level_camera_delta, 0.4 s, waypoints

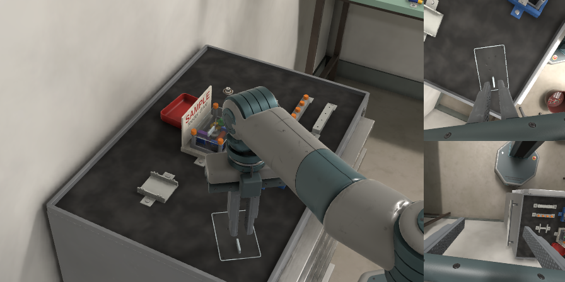R 430 441 1352, 0 100 0, -53 0 -85, 128. L 74 799 683, 0 100 0, 99 0 16, 16. Base. Camera 858, 2 66 75, 100 -3 0

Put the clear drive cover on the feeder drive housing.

R500500501 L498542499499502501500 B500500500
